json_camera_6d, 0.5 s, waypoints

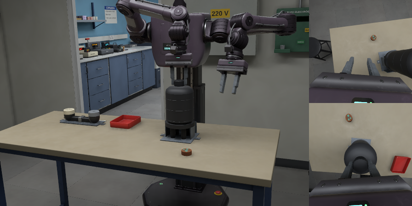R 107 -91 1461, 3 97 23, -97 -2 22, 43. L 290 -50 1340, -21 97 -11, -80 -11 58, 40. Base. Camera 501, -3 -97 -23
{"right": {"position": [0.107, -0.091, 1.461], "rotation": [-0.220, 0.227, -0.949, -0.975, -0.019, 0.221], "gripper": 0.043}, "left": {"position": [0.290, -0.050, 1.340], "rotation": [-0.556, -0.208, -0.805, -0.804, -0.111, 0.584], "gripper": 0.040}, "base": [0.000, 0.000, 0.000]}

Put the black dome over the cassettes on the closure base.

{"right": {"position": [0.108, -0.091, 1.461], "rotation": [-0.945, 0.105, -0.308, -0.324, -0.202, 0.924], "gripper": 0.033}, "left": {"position": [0.290, -0.050, 1.340], "rotation": [-0.556, -0.208, -0.805, -0.804, -0.110, 0.584], "gripper": 0.040}, "base": [0.000, 0.000, 0.000]}
